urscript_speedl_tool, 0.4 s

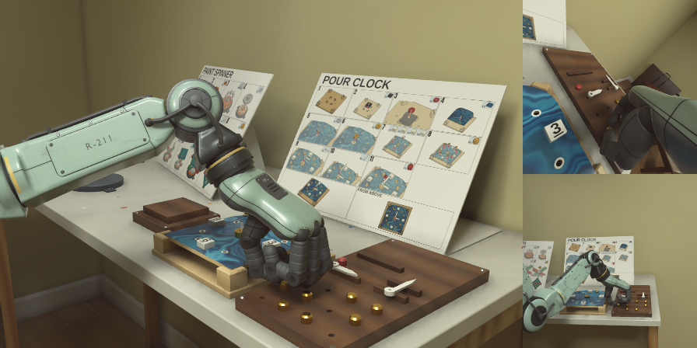R 33 323 673, 0 100 0, 91 0 -42, 0, tips 22 41 129, 25 68 131, 7 52 89, -13 49 80. Camera 1164, 0 24 97, 100 0 0

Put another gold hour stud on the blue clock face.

speedl(in_tool([0.000, 0.001, -0.005, 0.00, 0.00, 0.00]), a=5)
rq_move(255)
set_thumb([0.002, 0.017, -0.007])
set_index([0.005, -0.012, -0.008])
set_middle([0.002, 0.000, -0.016])
set_ring([0.000, 0.000, -0.013])
